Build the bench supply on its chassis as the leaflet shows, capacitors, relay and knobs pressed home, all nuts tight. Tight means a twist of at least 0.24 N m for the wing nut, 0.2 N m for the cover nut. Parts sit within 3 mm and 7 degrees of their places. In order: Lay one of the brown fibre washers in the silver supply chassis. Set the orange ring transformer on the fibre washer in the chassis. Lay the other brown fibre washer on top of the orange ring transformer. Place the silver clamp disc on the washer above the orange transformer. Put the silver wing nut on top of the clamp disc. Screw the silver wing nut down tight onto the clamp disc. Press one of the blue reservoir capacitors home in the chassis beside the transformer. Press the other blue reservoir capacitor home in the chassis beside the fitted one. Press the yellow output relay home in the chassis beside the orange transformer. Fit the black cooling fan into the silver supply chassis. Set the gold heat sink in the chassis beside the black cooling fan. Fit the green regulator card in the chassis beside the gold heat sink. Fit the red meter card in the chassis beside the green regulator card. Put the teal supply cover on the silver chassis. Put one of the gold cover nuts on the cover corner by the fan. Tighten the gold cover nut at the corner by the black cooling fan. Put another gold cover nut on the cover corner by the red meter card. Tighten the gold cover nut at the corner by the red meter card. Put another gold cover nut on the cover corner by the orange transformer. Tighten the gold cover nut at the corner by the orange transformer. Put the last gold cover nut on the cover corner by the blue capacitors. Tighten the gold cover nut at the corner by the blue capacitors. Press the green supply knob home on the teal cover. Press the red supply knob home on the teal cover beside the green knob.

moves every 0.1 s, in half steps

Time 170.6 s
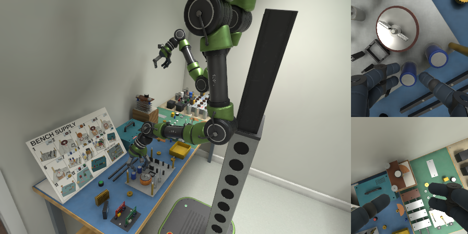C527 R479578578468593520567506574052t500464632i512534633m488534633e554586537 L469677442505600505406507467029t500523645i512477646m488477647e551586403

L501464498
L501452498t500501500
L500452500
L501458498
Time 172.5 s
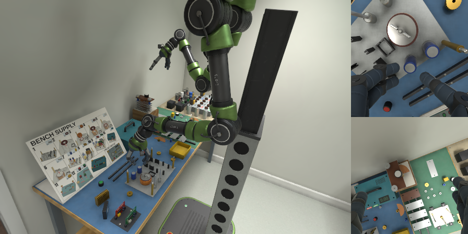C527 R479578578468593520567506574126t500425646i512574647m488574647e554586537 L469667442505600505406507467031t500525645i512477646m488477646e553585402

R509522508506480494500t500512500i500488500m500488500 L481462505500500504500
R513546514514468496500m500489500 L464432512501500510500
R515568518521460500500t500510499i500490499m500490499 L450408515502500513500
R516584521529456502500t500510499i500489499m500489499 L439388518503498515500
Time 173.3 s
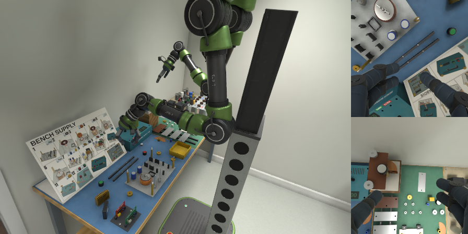C527 R482599584461587531531481593079t500451646i512547647m488547647e563589530 L453639447492599508406495467031t500525645i512477646m488477646e549587405

R522600531553436484500t500512500i500488500m500488500 L431372521504500518500
R527598534555430476500t500512500i500488500m500488500 L431372521504498518500
R529596537555422471500t500511500i500495500m500494500 L433372522502498517500
R535592540555412464500t500505500i500495500m500495500 L433372522502498517500
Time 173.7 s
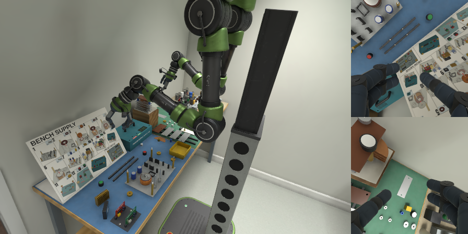C527 R486615590457581540493452588052t500465646i512534647m488534647e567590525 L441618450483598510407487466031t500525645i512477646m488477646e540589410

R536588541549406459500t500501500i500499500m500499500 L433372522502500517500
R537582544543402453500t500510498i500491499m500491499 L431370521505500516500
R537574544534400448500t500502500i500497500m500497500 L431372521505500516500
R538566542524402445500t500510498i500492499m500492499 L433374522505498516500
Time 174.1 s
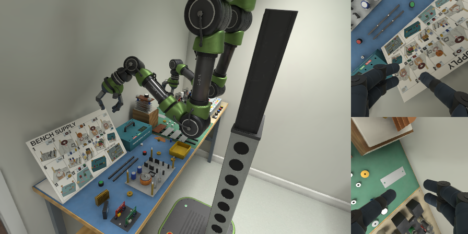C527 R492629597455581537440442555040t500472645i512528646m488528646e566590526 L430598454474596511409479465031t500525645i512477646m488477646e526591418

R538560538515404442500t500497500i500502500m500501500 L436382519503498515500
R536552534504412440500 L450402515502500513500
R533548530495420440500t500495501 L463428509501500510500
R530542524489428443500 L479456504
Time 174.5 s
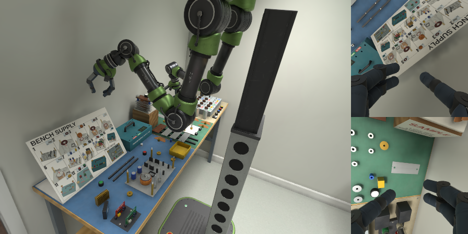C527 R497639603469593521407466513042t500470645i512530646m488529646e560588533 L420581457467594512410473465031t500525645i512477646m488477646e513590425

R528540520485434445500
R526546519489434455500 L498492499501500503500
R527556522494430467500
R527566525498424476500
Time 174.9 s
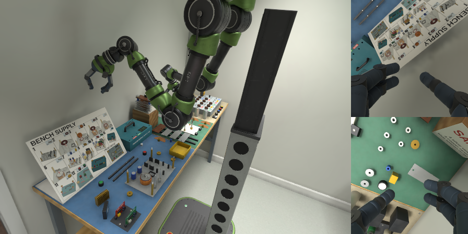C527 R501646606488599507402489483044t500469645i512530646m488529646e553586539 L419579458465593513411472465031t500525645i512477646m488477646e511589426

R527572529500420484500
R529574530500418488500
R529576530500418491500 L503498499
R527574529500420491500
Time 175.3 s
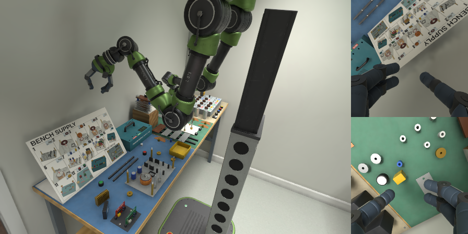C527 R506659612496600502422498438044t500469645i512530646m488529646e554586539 L419579458465593513411471465031t500525645i512477646m488477646e511589426

R525570528499424493500
R519558522498436495500
R516542516499452497500
R509524508501472498500
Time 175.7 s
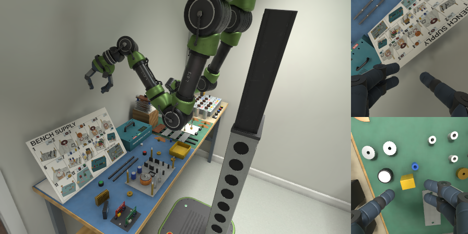C527 R510669616500600500450500413044t500469645i512530646m488529646e556586539 L419579458465593513411471465031t500525645i512477646m488477646e511589426

hold
hold
hold
R503498499500500500500
hold
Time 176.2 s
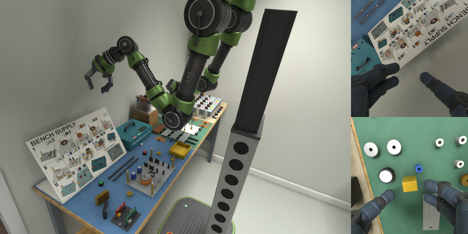C527 R510671616500600500455500410044t500469645i512530646m488529646e556586539 L419579458465593513411471465031t500525645i512477646m488477646e511589426

hold
hold
R496514500500496500500
R492530502499494502500
R492544502499492502500
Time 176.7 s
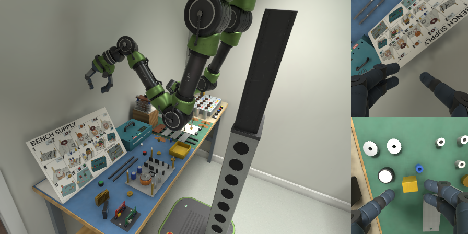C527 R510673616500600500457500410044t500469645i512530646m488529646e555586540 L419579458465593513411471465031t500525645i512477646m488477646e511589426

R496546500
R498540499
R501530498
hold
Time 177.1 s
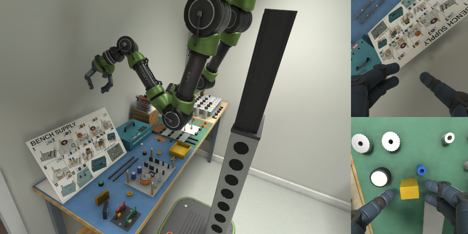C527 R509680617500600499459499409044t500469645i512530646m488529646e553585543 L419579458465593513411471465031t500525645i512477646m488477646e511589426

hold
hold
R501500498
hold
hold
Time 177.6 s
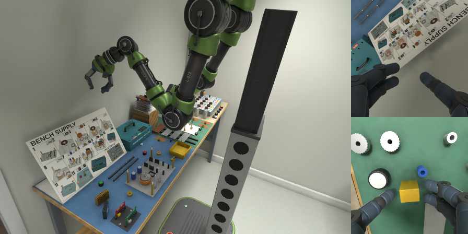C527 R509681617500600499459499409044t500469645i512530646m488529646e552584543 L419579458465593513411471465031t500525645i512477646m488477646e511589426

hold
Rt500505500i500496500m500496500
hold
Rt500505500i500496500
Rt500505500i500496500m500496500
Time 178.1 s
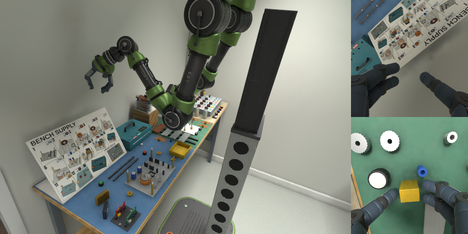C527 R509681617500600499459499409036t500473645i512527646m488526646e552584543 L419579458465593513411471465031t500525645i512477646m488477646e511589426

Rt500505500i500496500m500496500
Rt500505500i500496500
Rt500505500i500496500m500496500
Rt500505500i500496500m500496500
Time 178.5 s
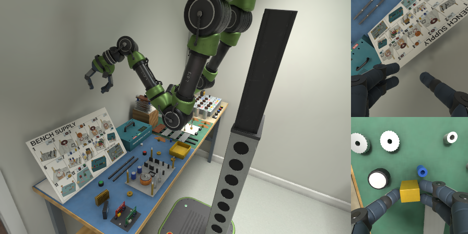C527 R509681617500600499459499409027t500478645i512523646m488522646e552584543 L419579458465593513411471465031t500525645i512477646m488477646e511589426

Rt500499500m500500501
Rt500513494i500491497m500491497
Rt500527486i500480492m500479492
Rt500537478i500472487m500471486
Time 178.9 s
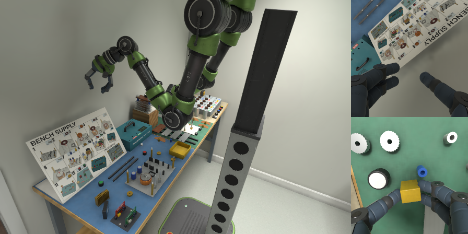C527 R509681617500600499459499409021t500482644i512521646m488521646e552584543 L419579458465593513411471465031t500525645i512477646m488477646e511589426

Rt500534480i500472487
Ri500471487m500471486
Rt500532482
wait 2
R501484498
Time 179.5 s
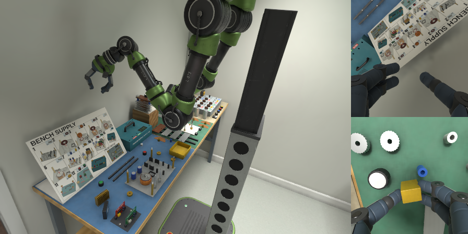C527 R509681617500600499459499409020t500483643i512521646m488521646e552584543 L419579458465593513411471465031t500525645i512477646m488477646e511589426

R501468498
R501448498
R503432499
R503432499
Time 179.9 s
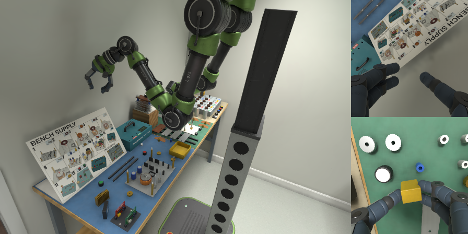C527 R509673617500600500459499409020t500483643i512521646m488521646e555586540 L419579458465593513411471465031t500525645i512477646m488477646e511589426

R501440498
R501462498
R501480498
hold
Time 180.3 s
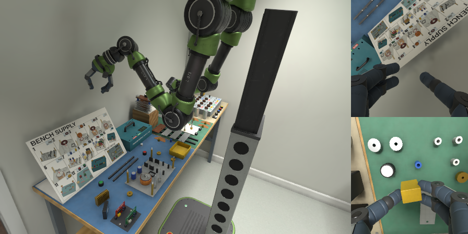C527 R509667617500600499459499409020t500483643i512521646m488521646e557587538 L419579458465593513411471465031t500525645i512477646m488477646e511589426

hold
hold
hold
B495506500
Rt500531483i500471486m500470486 B488517501
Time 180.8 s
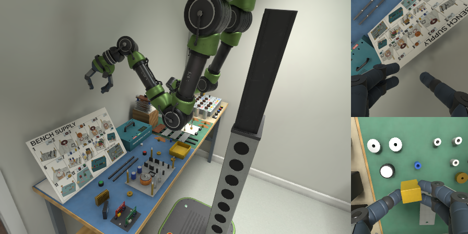C527 R509667616500600499459499409020t500483643i512521646m488521646e557587537 L419579458465593513411471465031t500525645i512477646m488477646e511589425

B479529501
B471538502
B465546502
B463550503
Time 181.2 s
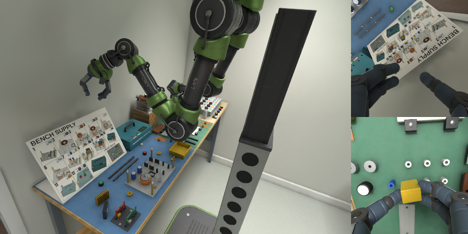C527 R512667598500600499459499409020t500483643i512521646m488520646e561587518 L423579438465593512411471464031t500525645i512477646m488477646e515589407

B463550502
B465546502
R499504506500500500500 B470540501
B477531502
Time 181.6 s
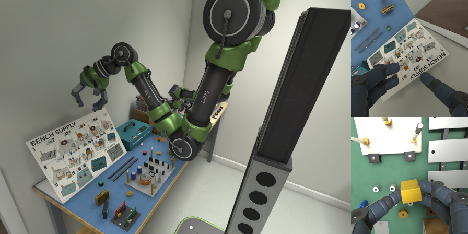C527 R516666572500600500460500408020t500483643i512521646m488520646e564586495 L427579412465593513411471464031t500525645i512477646m488477646e520589383

B485520501
hold
hold
hold
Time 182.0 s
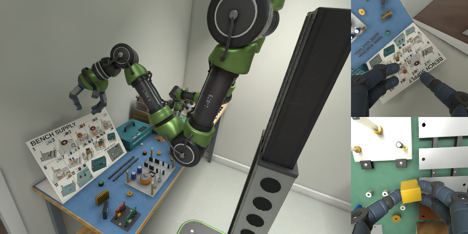C527 R517667566500600500460500408020t500483643i512521646m488520646e565587489 L429579406465593513411471463031t500525645i512477646m488477646e521589376

hold
hold
hold
hold
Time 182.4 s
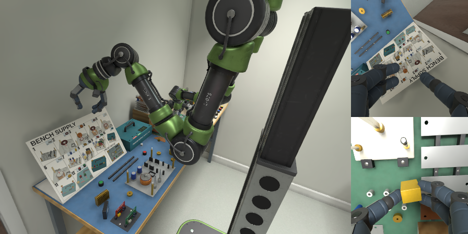C527 R517667567500600500460500408020t500483643i512521646m488520646e565587489 L428579407465593512411471464031t500525645i512477646m488477646e521589376

Rt500531484i500470486m500470485
hold
hold
R501500503
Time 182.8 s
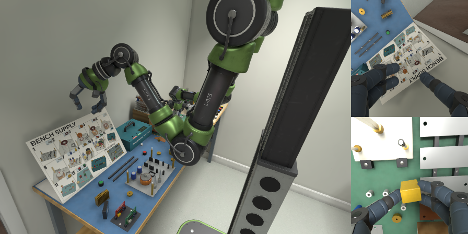C527 R517667567500600500460500408020t500483643i512520646m488520646e565587489 L428579407465593512411471463031t500525645i512477646m488477646e521589376

hold
hold
hold
R498496478500506500500
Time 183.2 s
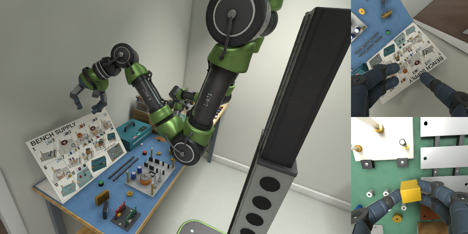C527 R517667567500600500460500408020t500483643i512520646m488520646e565587489 L429579407465593512411471463031t500525645i512477646m488477646e521589376

R491494458500514500500
R483492424502528501500
R477490395502538501500
R472486374502546501500
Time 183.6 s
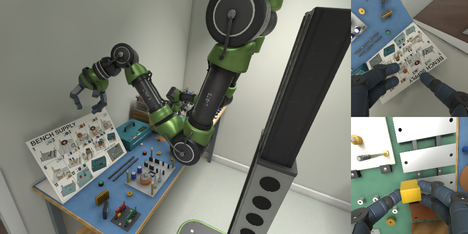C527 R514666555499600501447500415020t500483643i512520646m488520646e567588484 L428579407465593512411471463031t500525645i512477646m488477646e521589376

R470484361501550503500
R470484359501552503500
R469486356499552502500
R469486356499552502500
